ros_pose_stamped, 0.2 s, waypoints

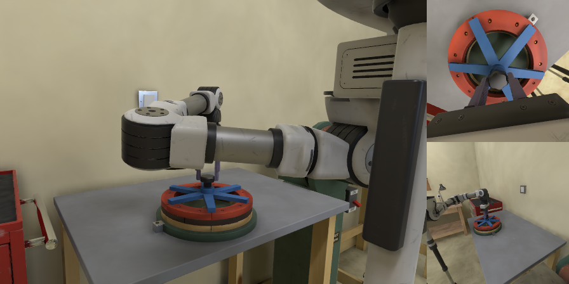R 645 42 128, -1 0 -100, -65 -76 0, 41. Base. Camera -7 499 351, 80 -58 -15, -59 -81 3
pose: {position: {x: 0.6452, y: 0.0415, z: 0.1282}, orientation: {x: 0.939, y: -0.344, z: -0.002, w: 0.002}}
gripper: {position: 0.0414}
base: {forward: 0.0000, left: 0.0000, turn_left: 0.000}

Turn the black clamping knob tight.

pose: {position: {x: 0.6463, y: 0.0406, z: 0.1283}, orientation: {x: 0.939, y: -0.345, z: -0.002, w: 0.001}}
gripper: {position: 0.0534}
base: {forward: -0.0001, left: 0.0000, turn_left: 0.000}
